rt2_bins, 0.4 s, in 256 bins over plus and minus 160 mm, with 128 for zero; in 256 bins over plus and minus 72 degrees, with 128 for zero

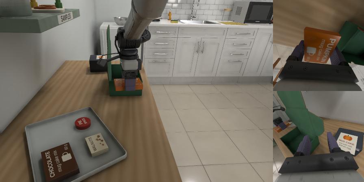R 194 -159 169, 53 84 -14, 85 -53 0, 50. L 63 216 109, 0 0 -100, 41 -91 0, 74. Base. Camera -95 818 402, 18 -87 -47, -98 -22 3

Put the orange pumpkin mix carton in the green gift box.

0 128 128 128 128 128 128 120 152 50 128 128 129 119 66 128 128 128
